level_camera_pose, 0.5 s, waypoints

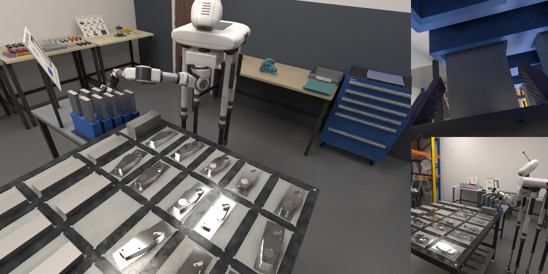R -658 747 1377, -39 71 -58, 83 0 -56, 96. Base. Camera 820, 4 58 81, 100 -6 0
R335687594461571442583500444096 B500500500

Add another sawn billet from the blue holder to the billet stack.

R335687594460571442583500444053
